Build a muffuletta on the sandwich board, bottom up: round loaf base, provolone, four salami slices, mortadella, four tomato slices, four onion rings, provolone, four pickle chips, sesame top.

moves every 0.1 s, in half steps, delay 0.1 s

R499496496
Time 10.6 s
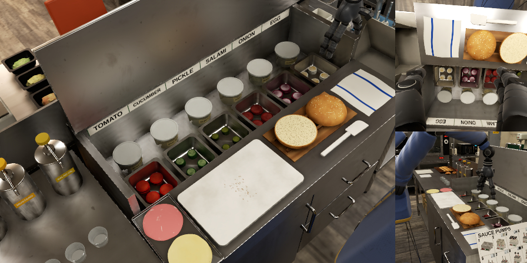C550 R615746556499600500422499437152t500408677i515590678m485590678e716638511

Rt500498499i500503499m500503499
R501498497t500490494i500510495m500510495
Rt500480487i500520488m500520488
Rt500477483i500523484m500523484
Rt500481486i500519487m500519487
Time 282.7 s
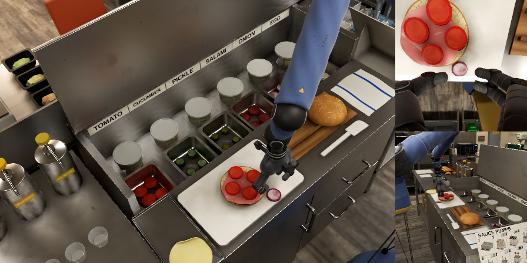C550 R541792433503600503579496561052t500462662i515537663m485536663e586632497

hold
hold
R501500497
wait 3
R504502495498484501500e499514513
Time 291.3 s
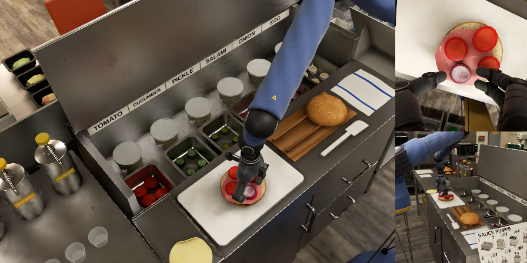C550 R520795430500600500557500582059t500458667i515540668m485540668e580648498

R502452499
R503468498
hold
R499498498
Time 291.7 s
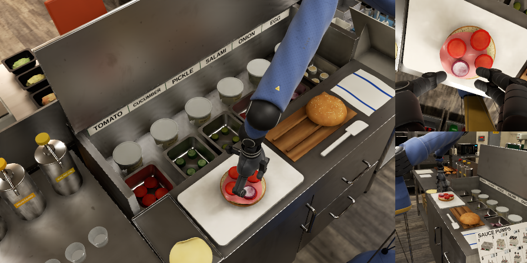C550 R521788430500600500557500582059t500458667i515540668m485540668e583642499

hold
R501498497
hold
Rt500496502i500504502m500504502
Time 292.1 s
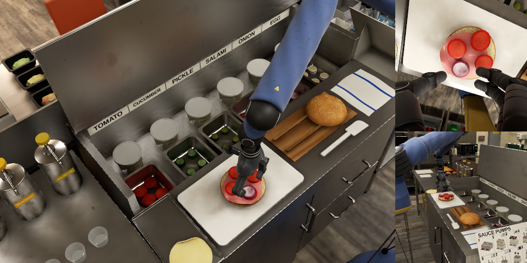C550 R520788430500600500557500582059t500458667i515540668m485540668e583642499

Rt500477506i500523506m500522506
Rt500449502i500551503m500551503
Rt500437492i500566492m500566492
Rt500449484i500548488m500548488
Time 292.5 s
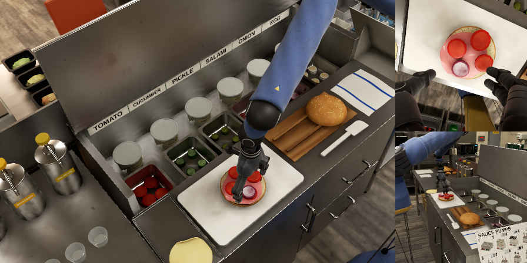C550 R520788430500600500557500582134t500421673i515577675m485577675e583642499

Ri500526488m500526488
Ri500512493m500512493
Rt500493495i500507496m500507496
hold
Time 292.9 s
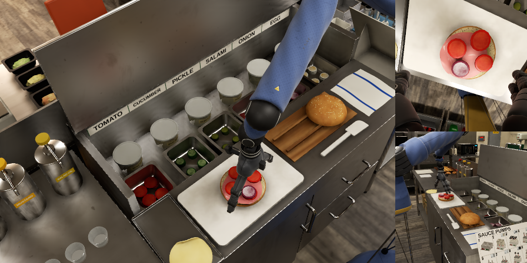C550 R520788430500600500557500582152t500383659i515616661m485616661e583642499

R503498501500502500500t500511508i500488507m500488507
R509498516500508500500t500511509i500489507m500489507
R516498533500514500500t500505504i500498501m500498501
R524498556500522500500t500507506i500495503m500495503
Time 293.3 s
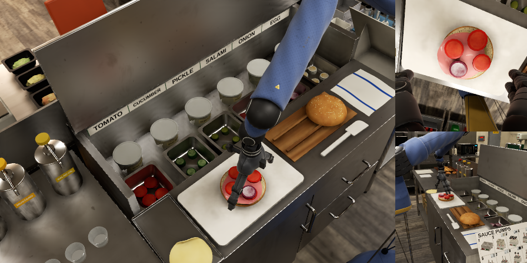C550 R521788433500600500560500580152t500390665i515609666m485609666e583642501

R531498573502530499500t500511508i500487509m500487509
R534498581502534499500t500512509e533504565
R535498583502534499500t500513508i500488508m500488508e537504567
R535498583502536496500t500513505i500487506m500487506e538506566
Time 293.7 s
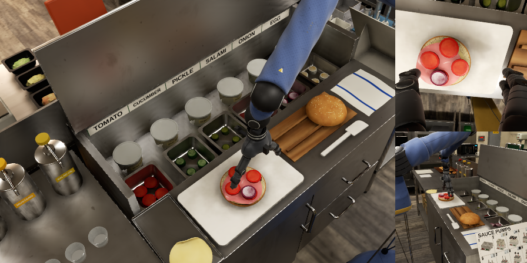C550 R527788449501600501576499565152t500401673i515598674m485598674e589643514

R537500581502536496500t500512502i500487503m500487503e540508565
R535498583502534499500t500506501i500489502m500489502e543510565
R535498583502534499500t500500499i500488500m500488500e546508563
R535498583502534496500t500499500i500488500m500488500e547508560
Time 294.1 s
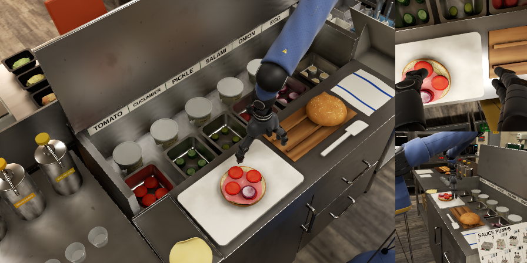C550 R535788468502600501591498542147t500414677i515583678m485583678e599643529

R535498583502536496500t500505500i500489500m500489500e547508557
R535496583501536497500t500511500i500489500m500489500e549510556
R535496583501534497500t500511500i500488500m500488500e555508559
R534496584501534497500t500510500i500489500m500489500e555508555
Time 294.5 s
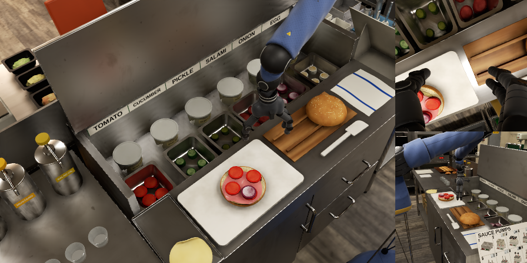C550 R542788487505600500599495516124t500421677i515568678m485568678e610644543

R534498584501536497500t500509500i500488500m500488500
R534498584501536497500t500509500i500488500m500488500
R535498583502534496500t500509500i500488500m500488500
R535496583502534496500t500510500i500488500m500488500
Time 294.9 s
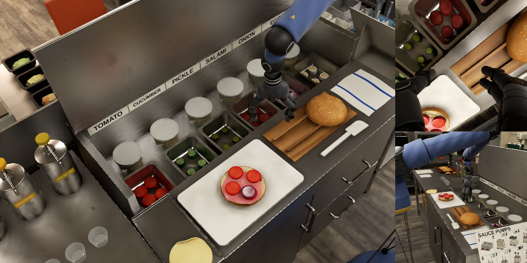C550 R549788507506600498599494489098t500433677i515553678m485553678e623646556

R535496583502534499500t500511500i500488500m500488500e558510542
R535500583502534499500t500511500i500488500m500488500e560510541
R535506583501534497500t500510500i500495500m500495500e558536545
R535514583501536497500t500511500i500495500m500495500e561558550
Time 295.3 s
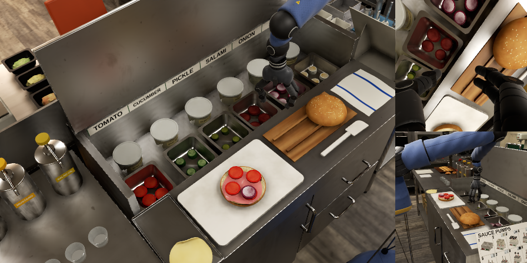C550 R556788526507600497593492464070t500446677i515539678m485539678e636648565

R534522584499536498500t500511500i500496500m500496500
R535530583499534498500t500512500
R535536583501534497500t500502499
R534542581501534497500t500504499i500496499m500496499
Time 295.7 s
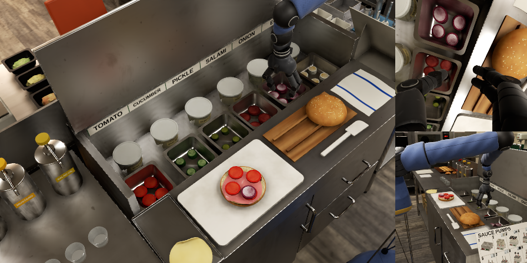C550 R563794545508599494580490441053t500460677i515535678m485535678e649658576

R534544581500534500500i500499500m500499500e543538524
R535546583500534500500t500506499i500498499m500498499e538536520
R534546581500534500500t500502500i500502500m500502500e538548520
R532542575500532500500t500501500i500499500m500499500e545568523
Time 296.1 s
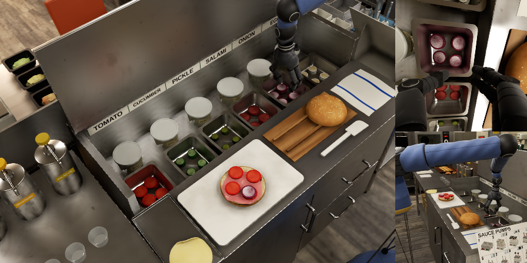C550 R570805564507599491562488422047t500463676i515533678m485533678e659666581

R529538567500528500500t500501501i500502501m500502501e540564519
R524528552502522499500i500501500e524536510
R516518533502516499500m500501500
R507506514
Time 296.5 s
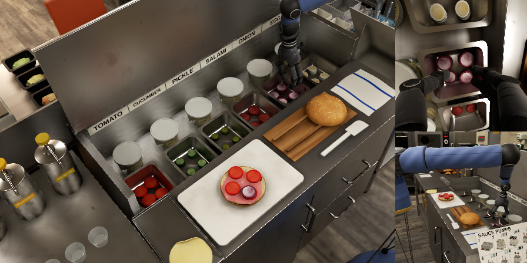C550 R575813578506599489545487412047t500464677i515534678m485534678e667676585

hold
hold
hold
hold
R505514504501502502500
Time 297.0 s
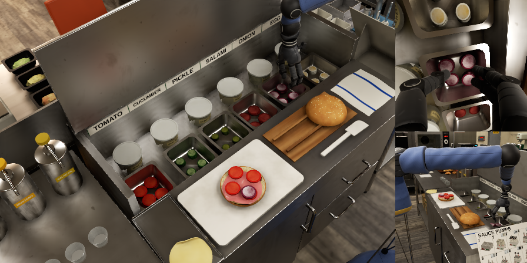C550 R576814579506599489543487411047t500464677i515534678m485534678e668677585

R512532511
R518540512
R517540510500502500500
R513532508
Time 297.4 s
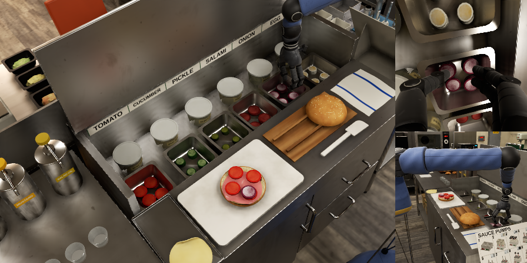C550 R578820581505599489543488410047t500464677i515534678m485534678e669681586

R508522502
R503516498
R502514499
R501508497
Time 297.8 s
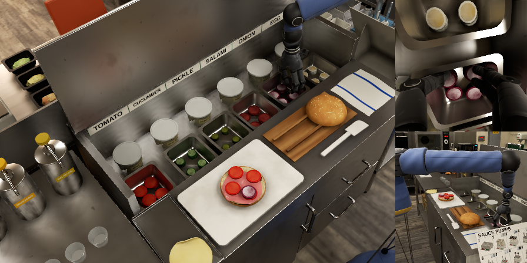C550 R580826583505599489542488410047t500464677i515534678m485534678e670684586

R499502496t500499500
R497500492
R495500489
R494500485
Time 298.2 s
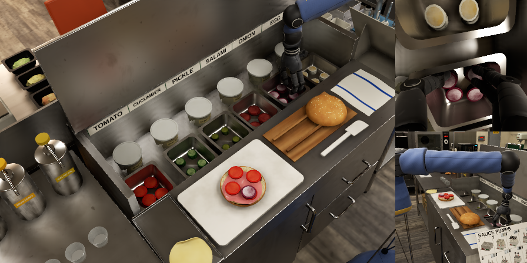C550 R579827582505599489542488410047t500465677i515534678m485534678e669685586

R494500485
R494498487
R496498491
R500498493t500499500
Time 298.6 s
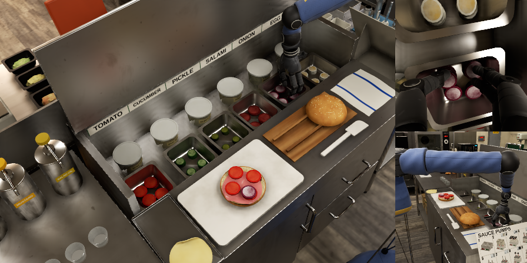C550 R578827580505599490542488410047t500464677i515534678m485534678e668685586

R504496495
R503492498t500499500
R504490499
R508490504e500496500
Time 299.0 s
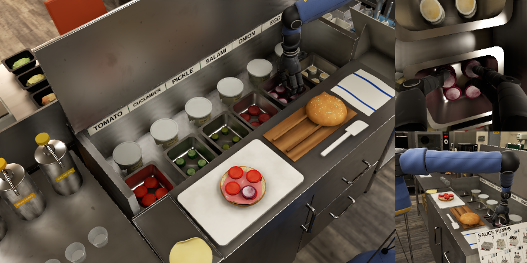C550 R578827580505599489542488410048t500464677i515534678m485534678e668685586

R512492511t500501500e504496502
R511492509
R508496504
hold
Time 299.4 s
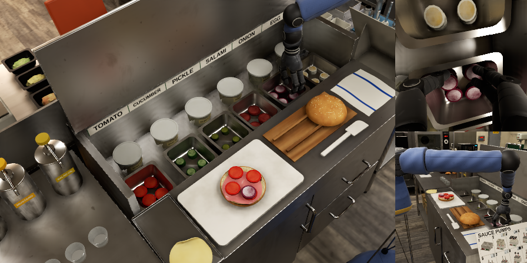C550 R580826582505599489542488410048t500464677i515534678m485534678e670684586

R502496499
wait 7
R500498500t500499500
R498502501
R500508500
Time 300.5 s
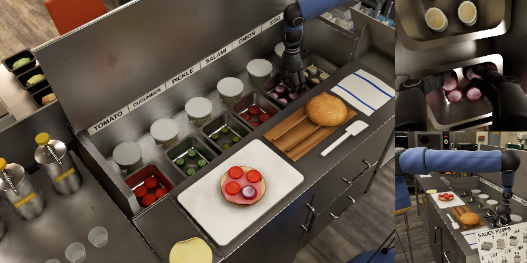C550 R580826583505599489542488410047t500464676i515534678m485534678e670684586

R502510499
R502508499
R501504497
R499502496
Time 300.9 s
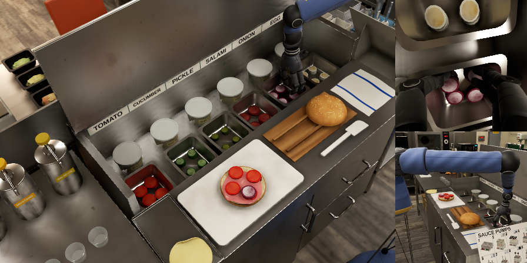C550 R580828583505599489542488410048t500464676i515534678m485534678e669685586

R498498494
R495496493
R495496493
R495498493
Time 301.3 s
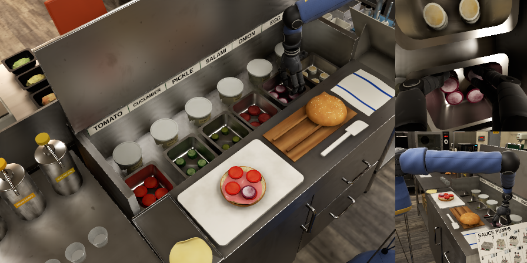C550 R579829582505599489542488410048t500464676i515534678m485534678e668686586

R495496493
R495496493t500501500
R497496492
R492498488
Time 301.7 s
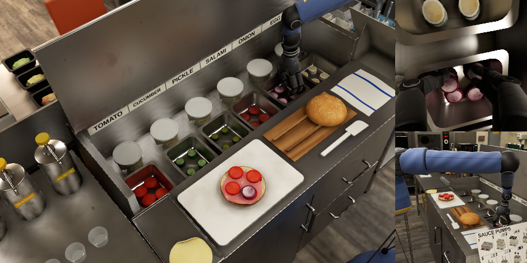C550 R578829581505599489542488410048t500464676i515534678m485534678e668686586

R488496486
R487496485
R486496483
R486498483
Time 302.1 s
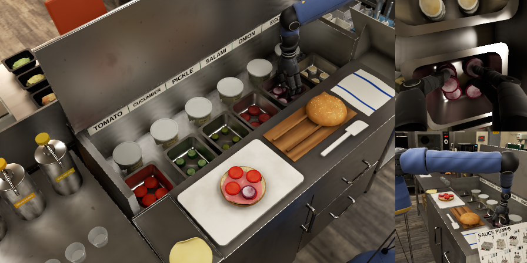C550 R576829579505599489542488410047t500464676i515534678m485534678e665686585

R486498483
R486496483
R487496485
R490496490
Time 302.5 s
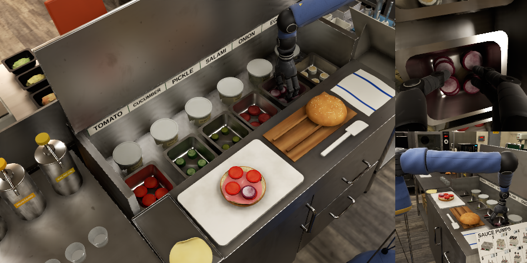C550 R573829576505599489542488410047t500464676i515534678m485534678e663687584

R494496492
hold
hold
hold
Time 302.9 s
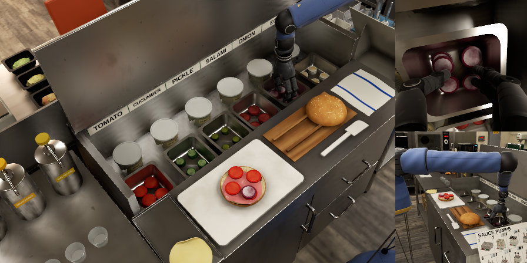C550 R571829575505599489542488410047t500464676i515534678m485534678e661687584

R503488501
R504478502e500488500
R506462501497500499500
R506452498493502497500
R504460495489508495500t500502500i500499500m500498500
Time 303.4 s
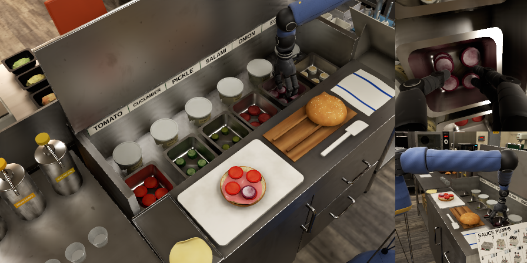C550 R572824575505599488542487410047t500464676i515534678m485534678e663684584

R498472494489516495500i500498500
R497480495488522496500t500502500
R498480494487522495500i500498500m500498500
R498480494488522496500t500502500
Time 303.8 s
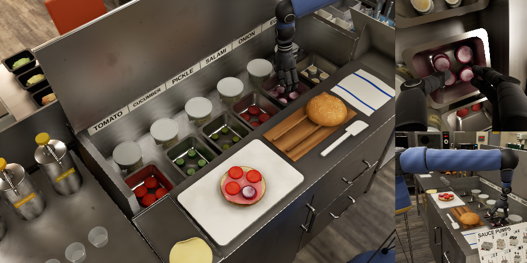C550 R572818574506598480532479408044t500466676i515533678m485533678e664683584

R497480492488522496500i500498500m500498500
R500478493486522497500t500502500
R498478494487522499500i500498500m500498500
R501480494487520499500t500502500i500499500
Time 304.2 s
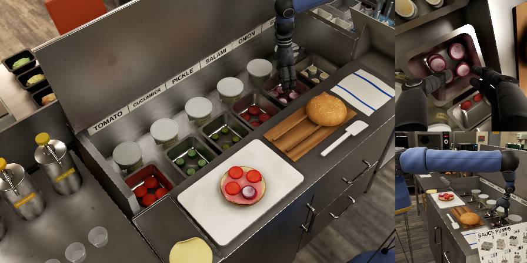C550 R571814573505595469515469406040t500468676i515531678m485531678e666685585

R500480493487520499500i500498500m500498500
R498480494487522499500t500502500i500499500
R498478494486522500500i500498500m500498500
R500480493487522502500t500502500i500499500e525508507
